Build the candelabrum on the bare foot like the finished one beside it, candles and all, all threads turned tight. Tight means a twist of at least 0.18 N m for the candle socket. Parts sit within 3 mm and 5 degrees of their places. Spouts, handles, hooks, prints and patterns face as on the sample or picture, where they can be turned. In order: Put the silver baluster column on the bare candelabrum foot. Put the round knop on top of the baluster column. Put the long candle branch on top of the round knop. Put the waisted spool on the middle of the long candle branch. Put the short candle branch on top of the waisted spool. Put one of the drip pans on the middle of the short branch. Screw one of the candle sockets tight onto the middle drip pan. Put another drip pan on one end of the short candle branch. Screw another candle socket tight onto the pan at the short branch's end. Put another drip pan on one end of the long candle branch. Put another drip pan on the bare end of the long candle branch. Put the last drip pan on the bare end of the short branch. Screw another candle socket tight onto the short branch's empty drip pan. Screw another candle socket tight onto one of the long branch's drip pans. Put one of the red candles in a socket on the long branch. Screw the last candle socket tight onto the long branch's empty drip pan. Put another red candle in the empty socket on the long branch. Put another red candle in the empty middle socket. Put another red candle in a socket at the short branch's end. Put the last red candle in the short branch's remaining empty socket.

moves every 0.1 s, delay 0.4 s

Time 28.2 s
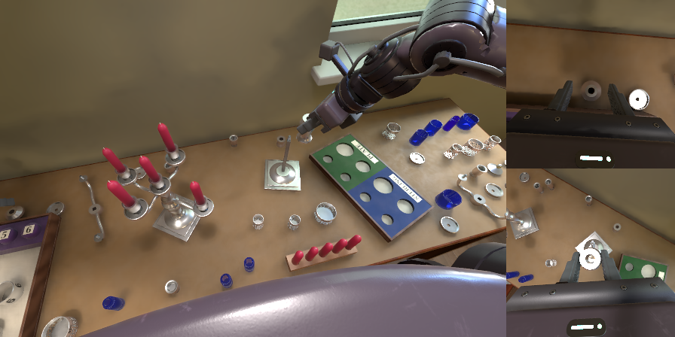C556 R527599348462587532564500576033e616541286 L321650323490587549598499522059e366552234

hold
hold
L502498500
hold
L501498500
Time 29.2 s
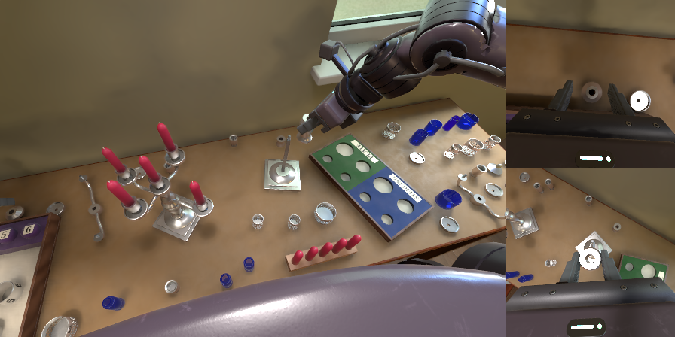C556 R527599349462587532564500576033e616541286 L321650324490587549598499522059e366552234

R486511515 L502523500
R492513507 L502519499
R499516501 L502512498
R502518498 L502504498
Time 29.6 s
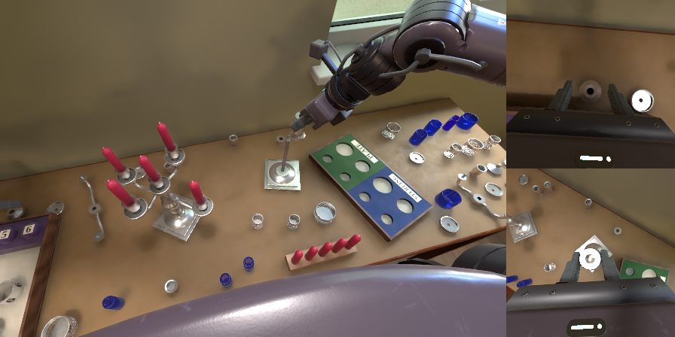C556 R522602354462587532564500577033e612539293 L323656324489587549598500522059e366554236

R502521498
R502527499
R501532500
R501535499
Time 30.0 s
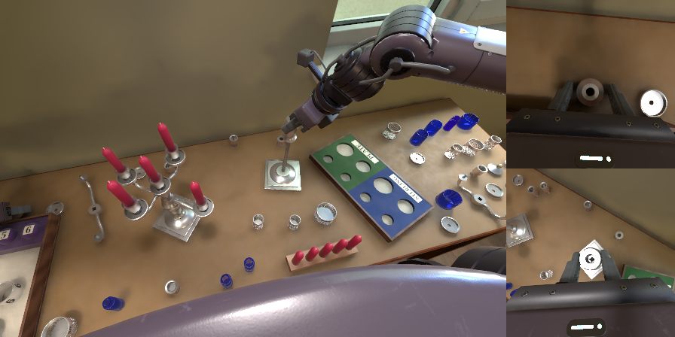C556 R520610356462587532564500576033e610540295 L323663324489587549598500522059e367557239

R502535499 L501499499
R502535499e494508508
R501534499e493507509
R501534499e493509510
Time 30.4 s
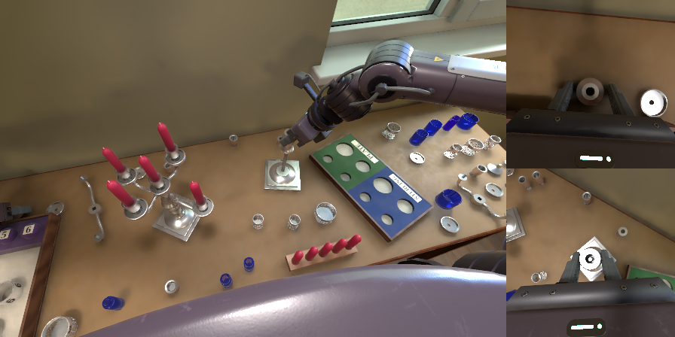C556 R520623356462587532564500576033e609544297 L323663324489586549598500522059e367557239

R501533499e492510509
R502526499
R501517499
R501507499
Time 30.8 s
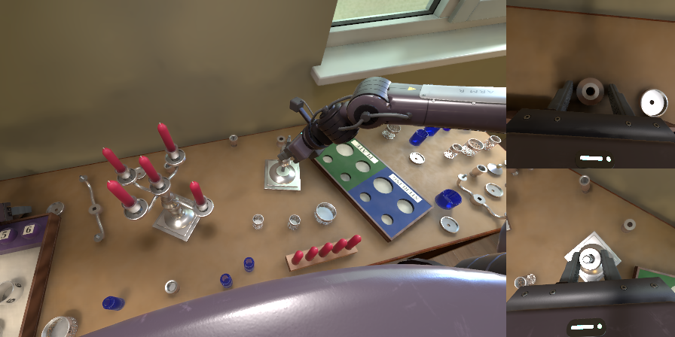C556 R520639356462587532564500577033e607548300 L323663324489586549598500522059e367557239

hold
R501501499 L501499499500500500492
hold
hold
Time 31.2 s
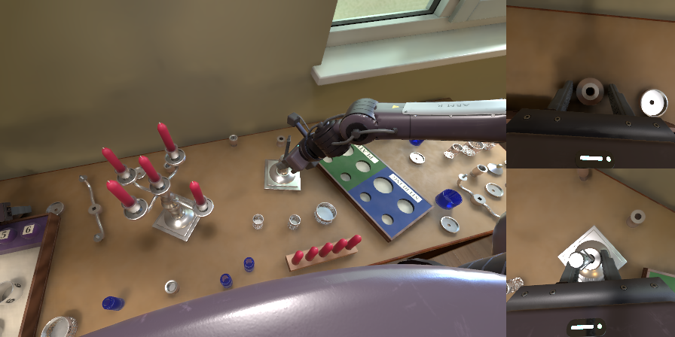C556 R520647356462586532564500576033e605551302 L323662324489586549598500522059e367557239

hold
hold
L501498500500500501492
hold
L501498499500500500492
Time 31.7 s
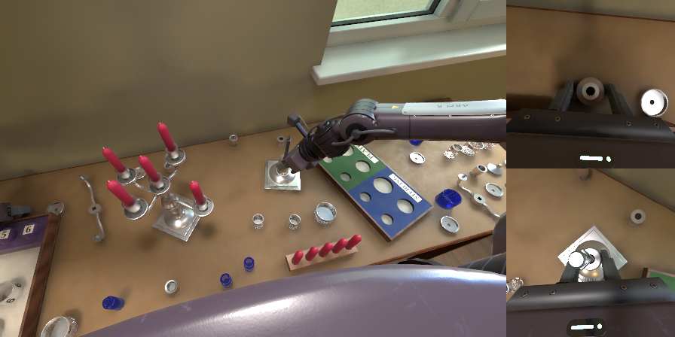C556 R520647356462586532564500576033e605551302 L323663324489587549598500522051e367557239

L501499499
hold
hold
hold
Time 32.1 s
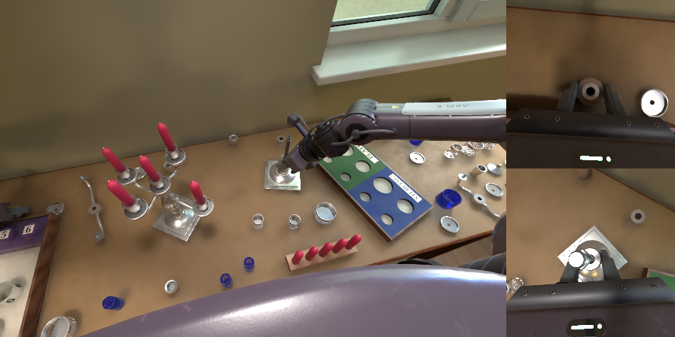C556 R520647356462586532564500576033e605551302 L323662324489587549598500522042e367557239

R501501499500500500513
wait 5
R504493497 L501492500
R508482493 L501480500
R515474488499499499500 L506465503
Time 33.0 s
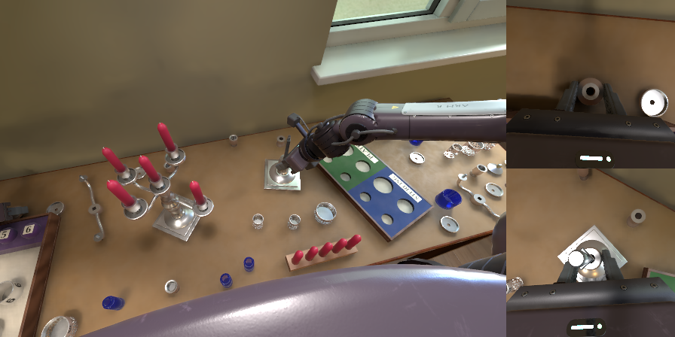C556 R520648356462587532564500576046e605551302 L323662324489587549598500522042e367557239

R524471483498496497500 L518455509500502500500
R535471481496492494500 L528450515500504500500
R547476481493489491500 L533449519500505500500
R556484488492487489500 L536451519499506500500
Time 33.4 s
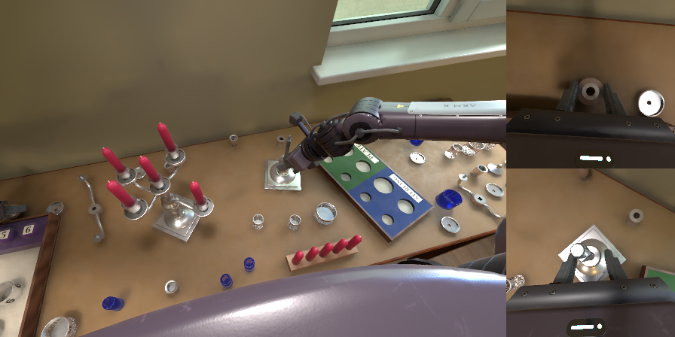C556 R522643354462587532564500577046e610549297 L323657324489587549598500522042e367554235

R560491499493486488500 L539453520499506500500
R557499514493486487500e494491510 L541454519500505500500e502487504
R550505531493486486500 L544456519500505500500
R538506544495486486500 L545459518500505500500
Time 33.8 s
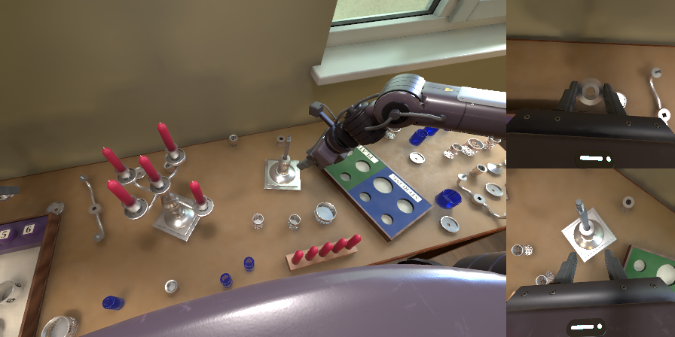C556 R539632347468592521554500584046e617547285 L335636332492586550599500516042e366548231

R524504551496486486500 L547462518500505499500
R512500548497487488500 L549464516500505499500
R503497538498490490500 L552465515500506500500
R500496524499494493500 L554468513500506500500e506483523
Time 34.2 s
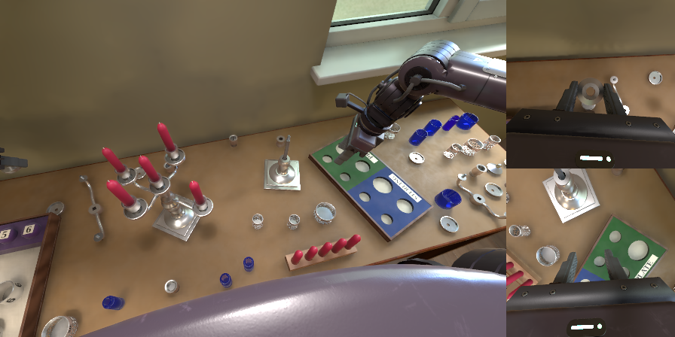C556 R561632356483598506535500594046e611543295 L353616340495587550600501508042e366543232

R500497510 L556470513500505500500
L557474512500505500500
L559477512500505500500
R500500499 L560480511500505500500
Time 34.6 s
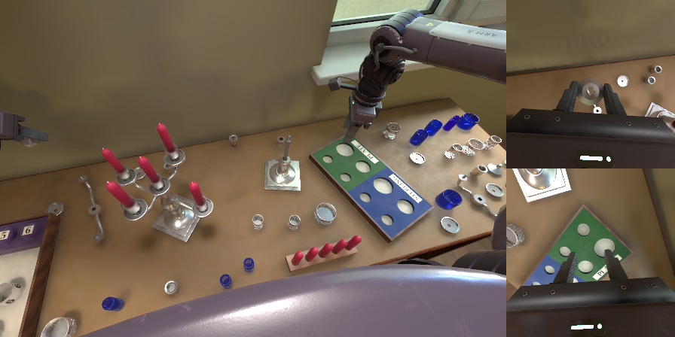C556 R566632374498600500518501598046e595539310 L376601347500587550600501500042e368537238

L560484510500505499500e517483532
L561487509500506499500e519483531
L562489507500506500500
L563492505500505500500
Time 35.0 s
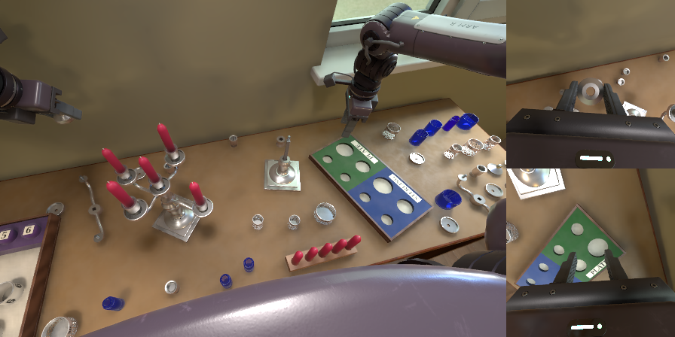C556 R566632375500600500517500598046e594539311 L401590352503587550600501492042e372531251

L563496504500505500500
L563499503501505500500
L562501502501505499500e531492531
L562504500500505499500e533493530
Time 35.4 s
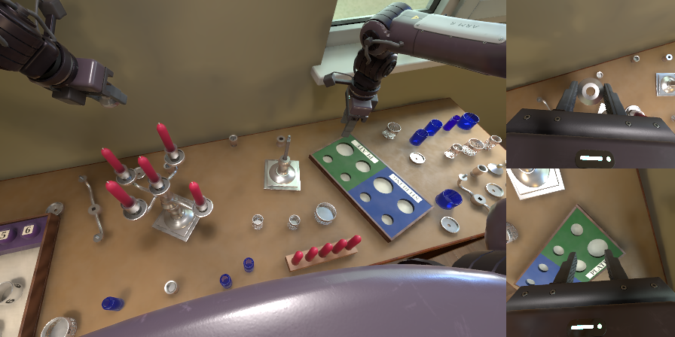C556 R566632375500600500517500598046e594539310 L428585356507587549599501484042e381524264

L562507498500505500500e536497530
L561511496500506500500e537501528
L560513495500506500500e538503526
L559516493501505499500e540505524
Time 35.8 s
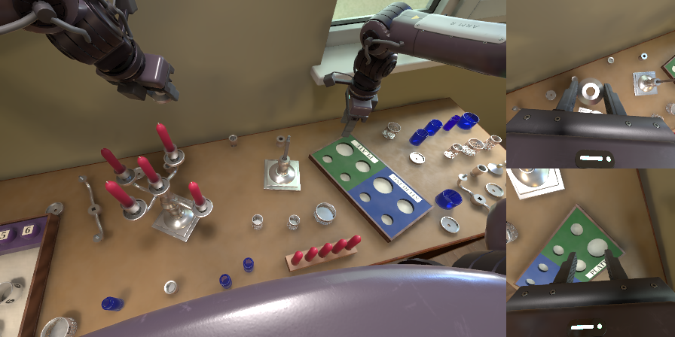C556 R566632375500600500517500598046e594539310 L456585358511587549597501477042e394521277

L558519491501505499500
L556522489500505500500
L555524487500505500500
L549524487501505500500
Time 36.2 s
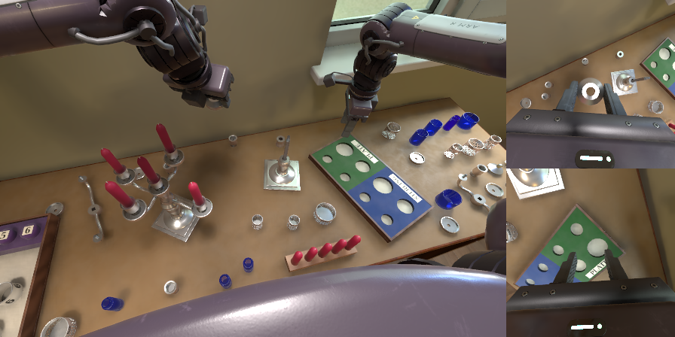C556 R566632375500600500517500598046e594539310 L483591356515587547595501469042e411521288

L538521487501504499500
L524514490500503499500
L509505495
hold
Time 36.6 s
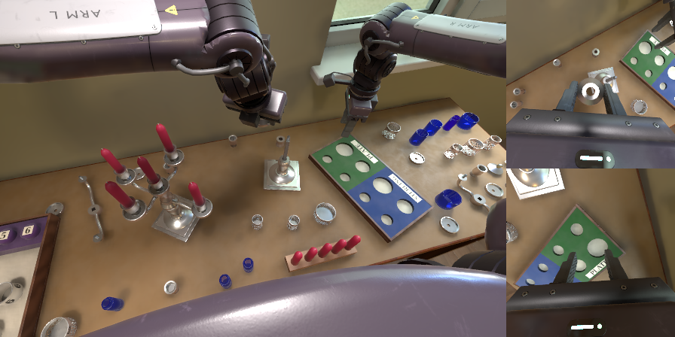C556 R566632375500600500517500598046e594539310 L508601352518587546592501462042e429526296

hold
L499499498
hold
hold
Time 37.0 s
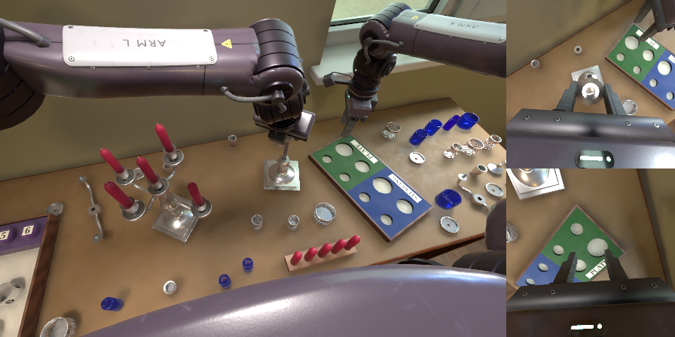C556 R565632375500600500517500598046e593539310 L517607349520587546591501458042e434529297

R501500498 L498500497
hold
R500499498 L498499498
hold
